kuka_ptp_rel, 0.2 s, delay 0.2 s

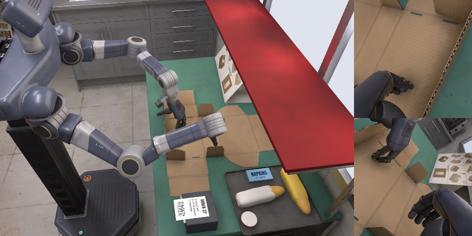R joints 22 69 -32 47 67 -91 -83, 647 -184 126, 24 -1 -97, 5 100 0, 37, tips 15 21 124, 21 73 125, 4 72 125, -12 73 122, -27 75 109. L joints 14 77 -86 76 72 -83 31, 478 14 42, -41 25 -88, -75 45 48, 96, tips 14 12 123, 21 -101 126, 4 -104 123, -12 -106 122, -28 -105 102. Torso joints 581. Base. Camera 424 -879 982, 7 69 -72, 99 -12 -1

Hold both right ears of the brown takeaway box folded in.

R: PTP_REL {A1 0.20, A2 -2.03, A3 -0.55, A4 -0.79, A5 -0.31, A6 1.91, A7 -2.00}
R: GRIP(25.9)
R: SET_thumb({thumb_x 0.1, thumb_y 3.3, thumb_z 0.0})
R: SET_index({index_x 0.0, index_y -2.6, index_z 0.0})
R: SET_middle({middle_x 0.0, middle_y -2.6, middle_z 0.0})
R: SET_ring({ring_x 0.0, ring_y -2.3, ring_z 0.0})
R: SET_little({little_x 0.0, little_y -2.3, little_z 0.0})
L: PTP_REL {A1 0.03, A2 0.10, A3 0.07, A4 0.05, A5 0.08, A6 -0.10, A7 0.00}
L: GRIP(95.9)
L: SET_index({index_x 0.3, index_y -1.4, index_z -0.4})
L: SET_middle({middle_x -0.1, middle_y 0.9, middle_z 1.3})
SET_torso({t1 -1.0})
